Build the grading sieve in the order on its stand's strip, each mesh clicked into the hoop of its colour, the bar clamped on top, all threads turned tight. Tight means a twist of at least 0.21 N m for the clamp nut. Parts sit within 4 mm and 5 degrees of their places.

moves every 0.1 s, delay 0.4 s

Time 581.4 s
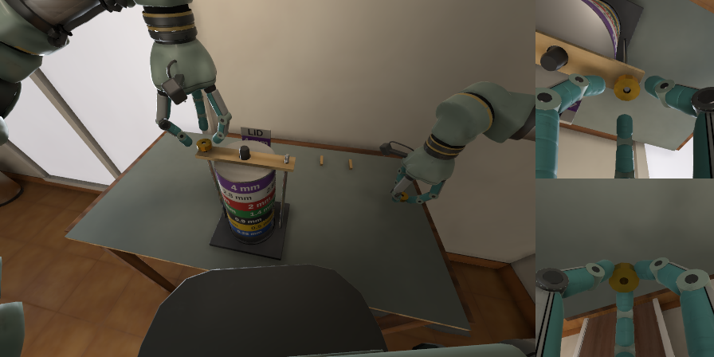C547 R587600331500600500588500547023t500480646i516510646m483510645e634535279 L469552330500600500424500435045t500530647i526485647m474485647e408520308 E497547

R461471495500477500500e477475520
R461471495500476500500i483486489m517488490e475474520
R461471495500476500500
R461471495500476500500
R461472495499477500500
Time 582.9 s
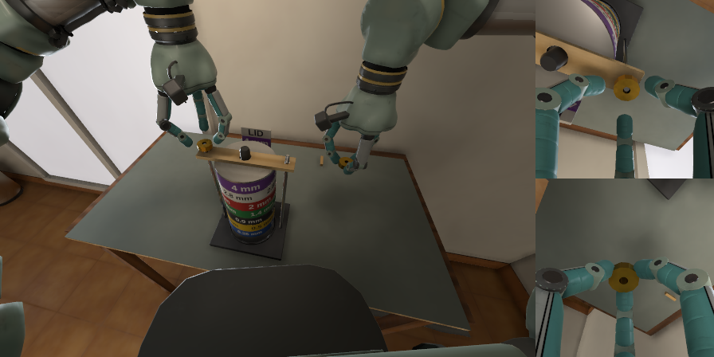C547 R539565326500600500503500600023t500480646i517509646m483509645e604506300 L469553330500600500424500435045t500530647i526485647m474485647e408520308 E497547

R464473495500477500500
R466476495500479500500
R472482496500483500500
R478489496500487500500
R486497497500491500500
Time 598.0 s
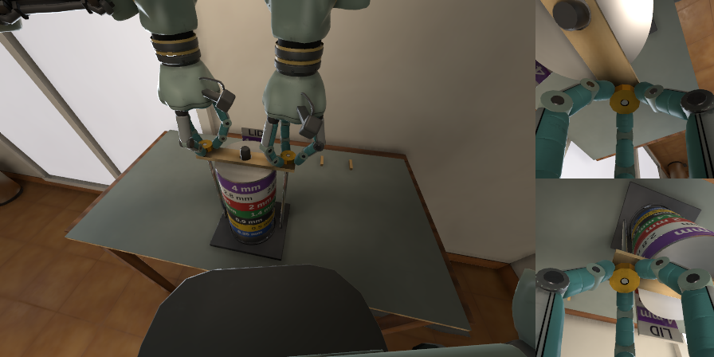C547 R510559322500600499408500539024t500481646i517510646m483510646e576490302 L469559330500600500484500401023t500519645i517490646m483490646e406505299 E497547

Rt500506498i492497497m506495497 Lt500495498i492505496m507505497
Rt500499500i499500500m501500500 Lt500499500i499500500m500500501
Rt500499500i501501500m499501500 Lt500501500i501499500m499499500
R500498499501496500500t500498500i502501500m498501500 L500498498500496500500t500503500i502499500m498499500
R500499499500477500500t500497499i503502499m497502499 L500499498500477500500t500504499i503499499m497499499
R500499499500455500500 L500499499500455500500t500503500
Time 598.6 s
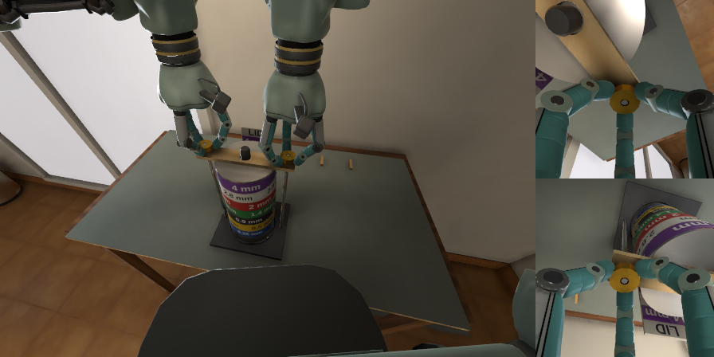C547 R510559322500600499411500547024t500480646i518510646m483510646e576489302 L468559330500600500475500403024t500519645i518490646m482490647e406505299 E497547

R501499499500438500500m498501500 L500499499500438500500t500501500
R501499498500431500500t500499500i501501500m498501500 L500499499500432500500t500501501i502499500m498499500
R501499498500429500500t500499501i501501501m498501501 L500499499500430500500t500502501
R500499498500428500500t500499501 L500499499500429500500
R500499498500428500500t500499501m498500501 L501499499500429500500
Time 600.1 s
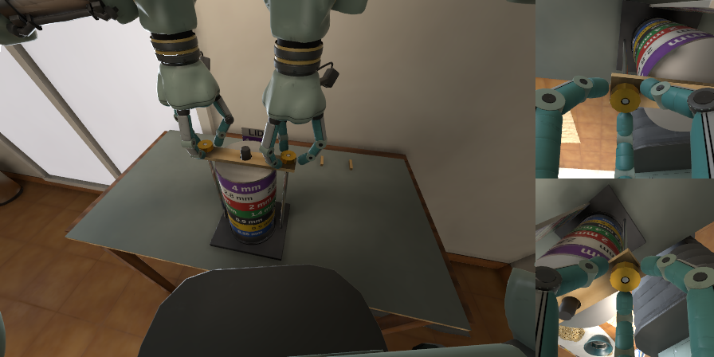C547 R510559322500600500523500403037t500474646i523513647m477513646e578495306 L468559330500600499590500543036t500526646i523487646m477487647e405510302 E497547

R500499499500428500500 L500499498500429500500
R500499498500428500500 L500499499500429501500
R500498498500428500500e500502501 L501499499500429500500e503512507
R501498498500428500500 L501499499500429500500
R501498499500429500500 L501499498500430500500
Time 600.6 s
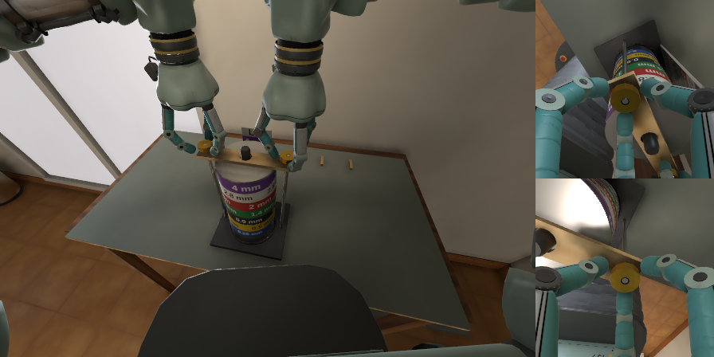C547 R510559322500600500598500481037t500474646i523513647m477513646e578497307 L468559330501600500500500600036t500526646i523487646m477487647e405513303 E497547

R500499499500429500500 L500499498500430500500
R500499499500429500500 L500499499500429500500
R500499499500428500500 L500499499500429500500
R500499499500428500500 L501499499500429500500
R500499498500428500500 L501499499500429500500e504514508
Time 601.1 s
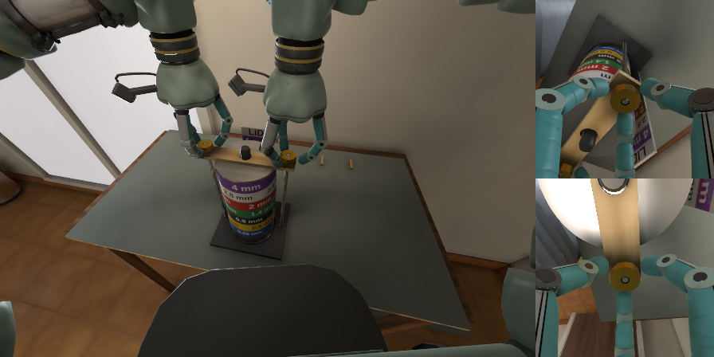C547 R510558322500600500573500568037t500474646i523513647m477513646e579498308 L468558330500600500420500559036t500526646i523487646m477487647e405517305 E497547

R500499498500432500500 L501499499500433500500
R501499498500451500500 L500499499500452500500
hold
L500498499500491500500
hold
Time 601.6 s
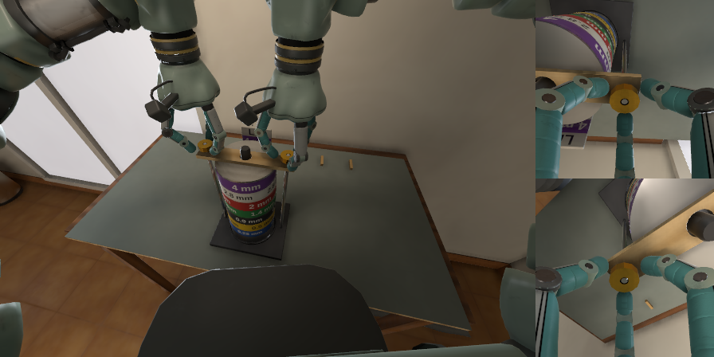C547 R510559322500600500468500595037t500474646i523513647m477513646e579499309 L468559330500600500412500452036t500526646i523487646m477487647e406521308 E497547

hold
R500499499
Rt500508500i493496500m507496500 Lt500493500i493504500m507504500
Rt500512500i490494500m510494500 Lt500489500i490506500m510506500
Rt500512500i489494500m510494500 Lt500489500i490506500m511506500
Rt500501499i498499499m502499499 Lt500499499i498501498m502501498
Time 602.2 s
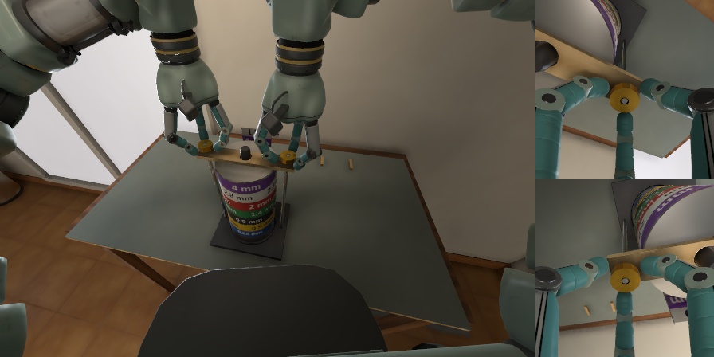C547 R510559322500600500439500579037t500474646i523513647m477513646e579499309 L468559330500600500432500427036t500526646i523487646m477487647e407524309 E497547

R500500499500512500500t500505496i493496495m508496495 L500500499500512500500t500495496i492505494m508505494
R500500499500534500500t500510494i487492491m515492491 L501501499500534500500t500490494i486508491m514508491
R500499499500555500500i487493492m513492492e498497499 L500499498500555500500t500488494i485509491m516508491
R500498498500566500500t500508496i490495495m509494495 L500498498500566500500i486509492m515507492
R500498498500570500500i490496495 L500498498500570500500
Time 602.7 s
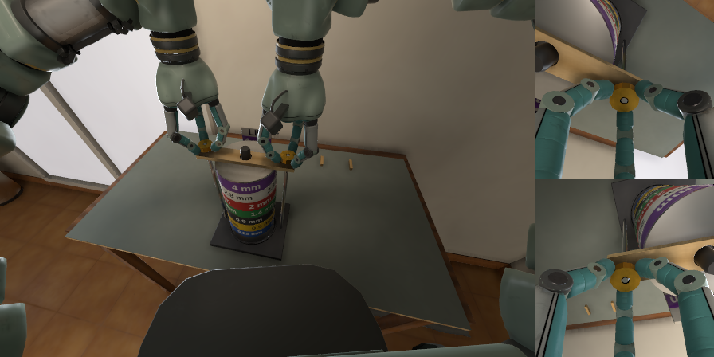C547 R510559322500600500440500580026t500480648i518510648m481511648e579499309 L468558330500600500431500427025t500521647i518489647m482490647e407524309 E497547

R500498498500571500500 L500498498500570500500
R500498499500572500500 L500498498500571500500m515506492
R500498499500572500500 L500498498500571500500e499493496
R500498499501572500500t500509496i488494494m511493494 L500498498500571500500
R500498498501572500500t500507497i490495495m509494495 L500498498500571500500
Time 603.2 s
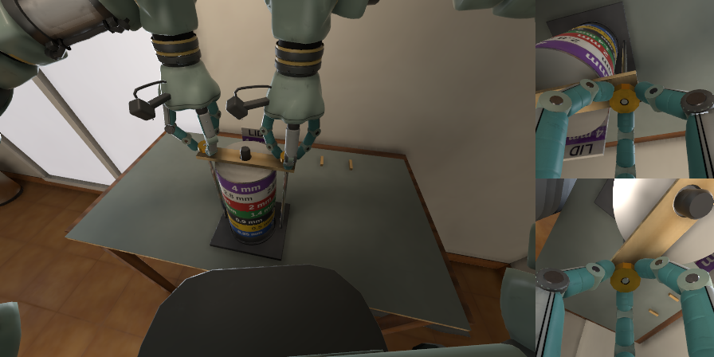C547 R510559322500600500506500600024t500480646i518509646m483510646e579499308 L468559330500600500401500489023t500519646i517490646m483491646e406520307 E497547

R500498498500572500500e498496498 L500498498500571500500i487510492m516506492
R500498498500572500500t500509496i488494494m511493494 L500498498500571500500
R500498498500572500500t500508496i490495495m509494495 L500498498500571500500
R500498498500571500500t500508497 L500498499500570500500
R500498498500571500500 L500498499500571499500
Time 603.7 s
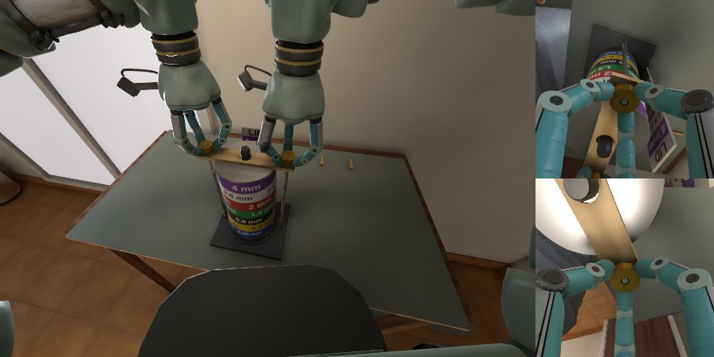C547 R510559322500600500594500535024t500480646i517509646m483510646e579498308 L468559330500600500449500586023t500519646i517490646m483491646e405516305 E497547

R500498499500572500500 L499498499500571499500
R500498499500572500500 L499498499500571500500
R500498498500572500500 L500498499500571500500
R500498498500572500500e497495496 L500498499500571500500i487511493m516505493
R500498498500572500500 L500498499500571500500
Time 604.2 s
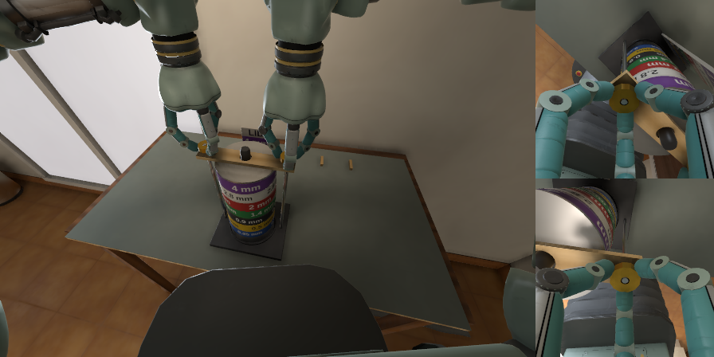C547 R510559322500600500584500446024t500480646i518509646m483510646e578497307 L469559330500600500538500593023t500519645i517490646m483491646e405512302 E497547

R500498498500572500500t500509496i489496495 L500498499501571500500
R500498498500571500500t500508496m508494496 L500498499500571500500
R500498498500571500500t500509496m509494495 L500499499500571500500
R500498498500571500500t500510495i487495494m511494494 L500498499500571500500
R500498498500572500500t500512495i486494493m513493493 L500498499500571499500
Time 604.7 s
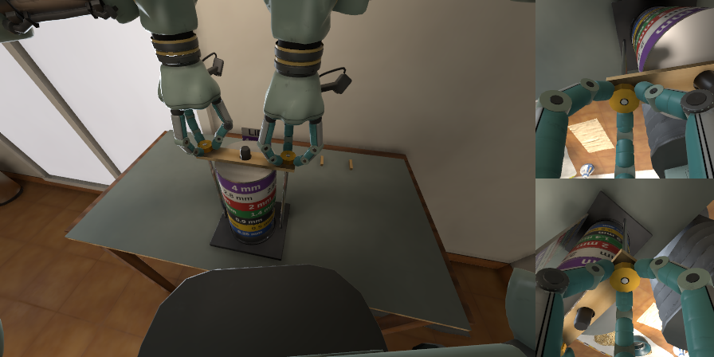C547 R510559322500600500485500401024t500480646i518509646m483509646e578495306 L468559330500600499600500505023t500519646i517490646m483490646e405509301 E497547

R500498498500572500500i485493493m514492493e496494496 L500499499500571499500
R500498498500572500500i486493493 L501499499500571500500
R500498498500572500500 L501498499500571500500
R500498498500559500500 L501498499500559500500
R500498498500537500500 L501498499500537500500
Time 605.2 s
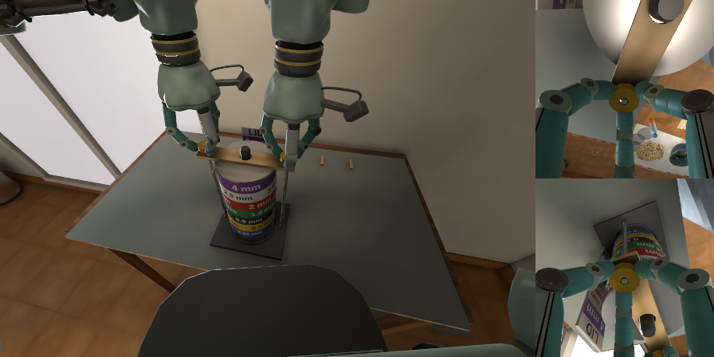C547 R510559322500600500407500463024t500480646i517509646m482509646e577493304 L468559330500600500555500417023t500519646i518491646m483490646e406506299 E497547

hold
R500498498500505501500
hold
hold
Rt500509496i490494495m511494495 Lt500492496i489507494m511505495
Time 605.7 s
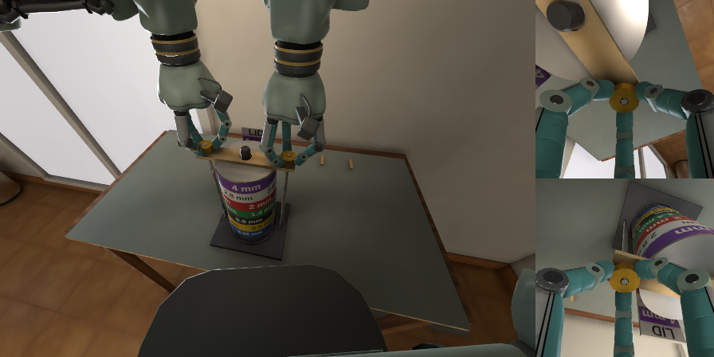C547 R510559322501600500410501544023t500480646i517509646m482509646e576490302 L468559330500600500477500403023t500520646i518491646m484490646e406505299 E497547

Rt500503499i497498499m504498499 Lt500497499i496503499m504502499
Rt500499500i501500500m499500500 Lt500501500i501500500m499500500
R500498498500496500500t500498500i502501500m498501500 L501499498500496500500t500502500i502499500m499499500
R500499499500476500500t500497500i503502500m498501500 L501499498500477500500t500503500i503498500m498498500
R500499499500454500500t500497500i503502500m498502500 L500499498500455500500i503498500m498498500
R501499499500438500500 L500499499500438500500i502499500
R501499499500431500500 L500499499500432500500t500501500i502499500m498499500
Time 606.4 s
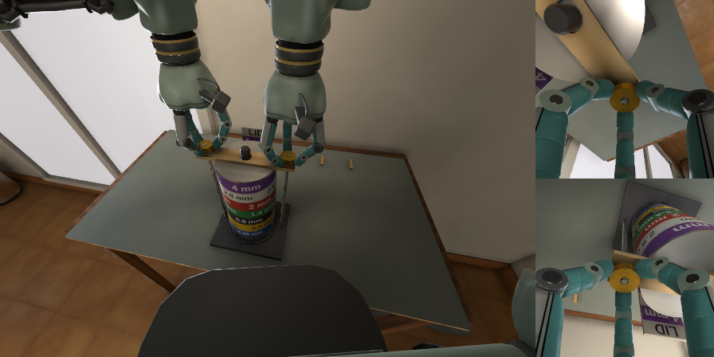C547 R510559322500600500411500546027t500478646i518510646m480509647e577490302 L468559330500600500475500403026t500521646i519490646m482490646e406505299 E497547

R501499499500429500500t500499500i502501500m499501500 L500499499500430500500t500502500i501499500m498499500
R500499499500428500500t500499500m499501500e499504504 L500499499500429500500m498499500
R500499499500428500500t500499500m499501500 L500499499500429500500i501499500
R500499498500428500500t500499500 L500499498500429500500e500509506
R500499498500428500500m500501500 L500499498500429500500
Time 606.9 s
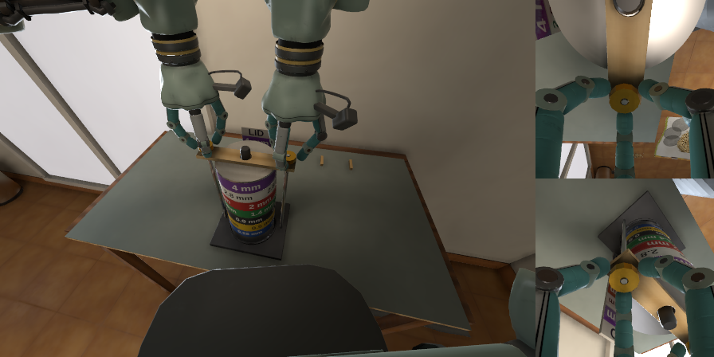C547 R510559322500600500401500486033t500475646i521512646m478511647e577492304 L468559330500600500535500406032t500524646i522488646m480488647e406506299 E497547

R500499499501429500500 L500499499500429501500m499500500
R500499499501429500500 L501499499500429501500
R501498499500428500500 L501499499500429500500
R501498499500428500500 L501498498501429500500
R501499499500428500500 L500499499501429500500
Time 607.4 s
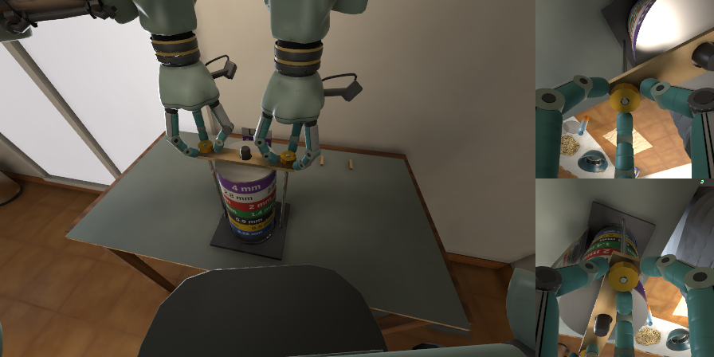C547 R510559322500600500473500404036t500474646i522513646m477513647e578494305 L468559330501600500600499492036t500526646i523487646m478487647e405509301 E497547

R500499499500429500500 L500499499500429500500
R500499498500428500500 L500499498500429500500
R500499499500428500500 L500499499500429500500t500501500
R500499499500428500500 L501499498500429500500
R501499499500429500500 L501499499500429500500
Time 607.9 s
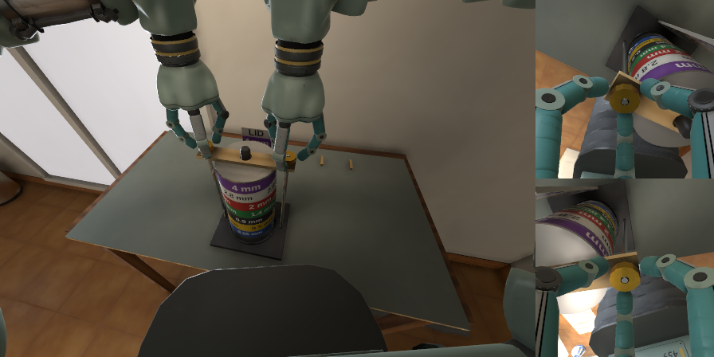C547 R510559322500600500562500421036t500474646i522513646m477513647e578496307 L468559330500600500566500575036t500526646i523487646m477487647e405511302 E497547

R501498498500429500500e500501501 L501499499500429500500e502512507
R501498498500428500500 L500498499500429500500
R500498499500428500500 L500499498500429500500
R500499499500428500500 L500499498500429500500
R500499499500428500500 L501499499500430500500
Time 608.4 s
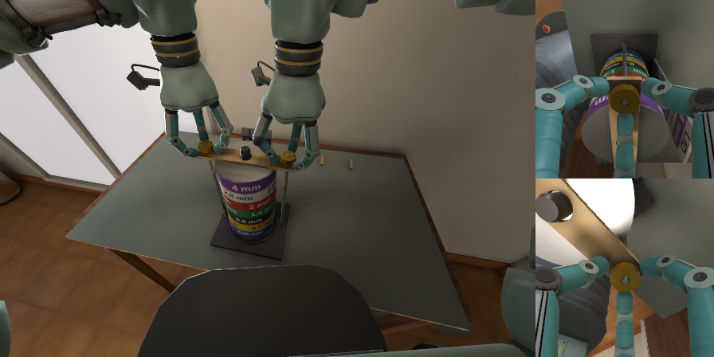C547 R510559322500600500599500514036t500474646i522513646m477513647e578498308 L468559330500600500469500595037t500527646i523487646m477487647e405514304 E497547

R500499499500428500500 L501499499500430500500
R500499499500428500500 L500499499500429500500
R500499499500429500500 L500499499500429500500
R500499499500432500500 L500499499500433500500
R500499498500452500500 L501499499500452500500e503512506
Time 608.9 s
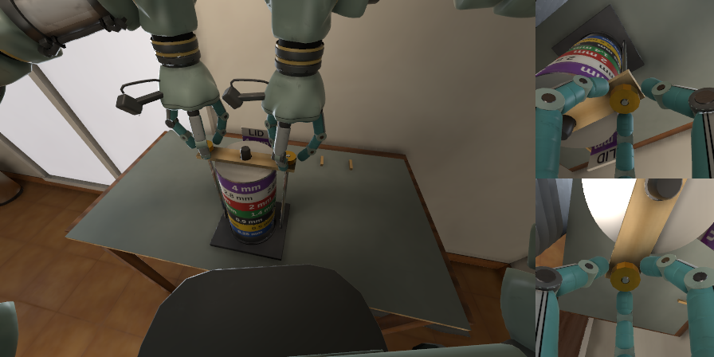C547 R510559322500600500538500593036t500474646i522513646m477513647e579498308 L468559330500600500402500522037t500527646i523487646m477487647e405519306 E497547

R500499498500474500500 L501499498500474500500
hold
hold
L500498499
hold
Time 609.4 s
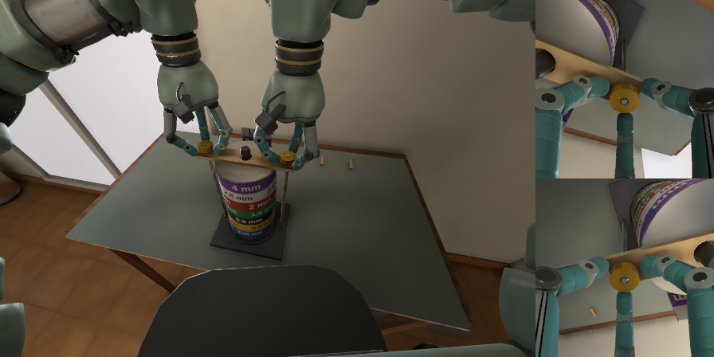C547 R510559322500600500442500581036t500474646i522513646m477513647e579500309 L468559330500600500429500430037t500527646i523487646m477487647e406523308 E497547

Rt500508500i493496500m507496500 Lt500493500i493503500m507504500
Rt500512500i490495500m511494500 Lt500489500i490505500m511506500
Rt500512500i490494500m511494500 Lt500489500i490505500m511506500
Rt500501499i498499499m503498498 Lt500498500i498501499m502501499
R501499499500512500500t500505495i492495494m510494493 L500500499500512500500t500497497i494504496m506503495
R501500499500534500500t500510493i486492490m516490489 L500500499500534500500t500493495i489507493m511506492
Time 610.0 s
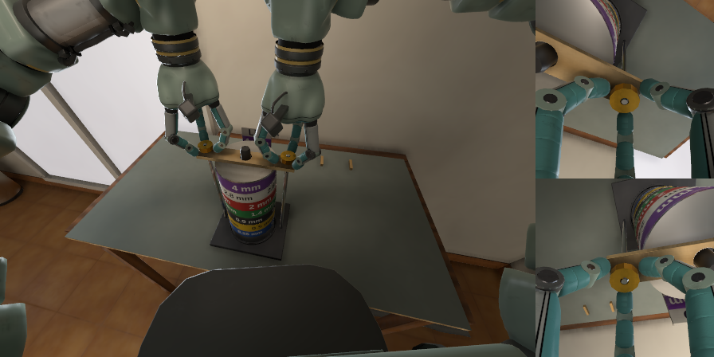C547 R510559322500600500438500579033t500476646i521512646m479512647e579500309 L468559330500600500432500427034t500525646i522488646m478488647e407524309 E497547

R501499499500555500500t500507496i489495494m511493493e499498499 L500499499500555500500
R500498498500567500500m509493495 L500499498500566500500t500492496i489507494
R500498498500571500500 L500498498500570500500t500491496i487507493m512506494
R500498498500571500500t500508496i487495494m511491494 L500498499500571500500t500490496i486508493m513507494
R501498498500572500500t500509496i486494493m513490493 L500498499500571500500m515508493
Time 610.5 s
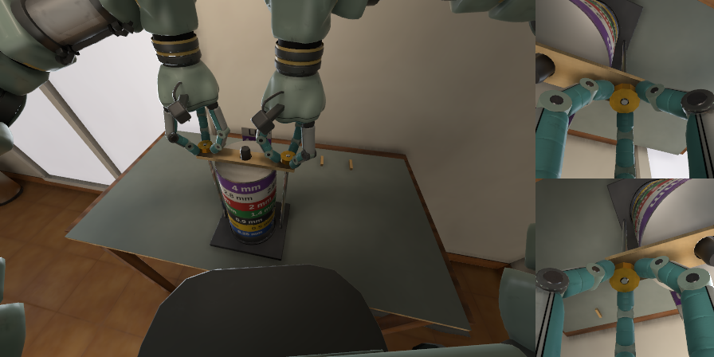C547 R510559322500600500456500590024t500481646i518509646m483511646e579500309 L468559330500600500418500443024t500520646i518490646m483491646e406523308 E497547

R501498498500572500500t500511495i484493492m514489492 L500498499500571500500t500489495i486509492m515508492
R501498498500572500500e499497498 L500498499500571500500
R500498498500572500500 L500498499500571500500
R500498498500572500500 L500498498500571499500
R500498498500572500500 L500498498500571499500
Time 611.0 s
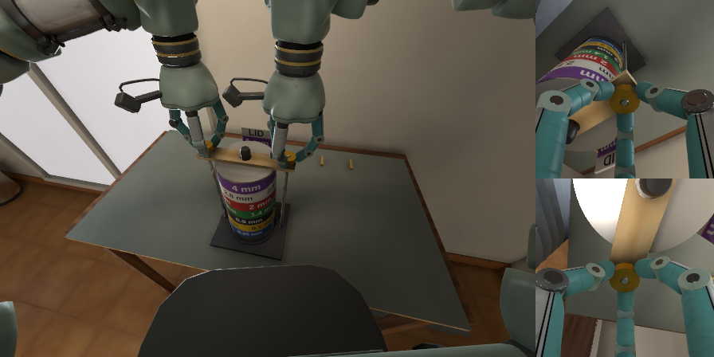C547 R510559322500600500554500584024t500481645i518509646m483511646e579499308 L468559330500600500408500540024t500520646i517490646m483491646e405518306 E497547

R500498498500572500500 L500498498500571500500t500492497i488508494m513507494
R500498498500571500500 L500498498501571500500t500493497i490507495m511506495
R500498498501571500500 L501498498500571500500t500492497i489508494m513507494
R500498498500572500500e498495497 L500498499500571500500t500493497i491506495m511505495
R500498498500572500500 L500498499500571500500t500492496i489507494m512506494
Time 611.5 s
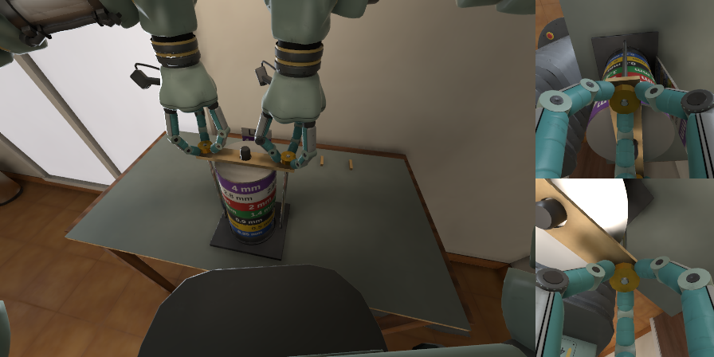C547 R510559322500600500600500506024t500481645i518509646m483511646e578498308 L468559330500600500477500597023t500520645i517490646m483491646e405513303 E497547

R500498498500572500500 L500499498500571500500t500493497i491506495m511505495
R499498498500572500500t500508497i486495494m511490494 L500499498500571500500t500492497i490506495
R499498498500572500500t500510496i485494493m512489493 L500498498500572500500t500493497i491506495
R499498498500572500500t500511495i484494492m513489492 L500498499500572500500t500492497i490507495
R499498499500572500500 L500498499500571499500i489507494m512506494
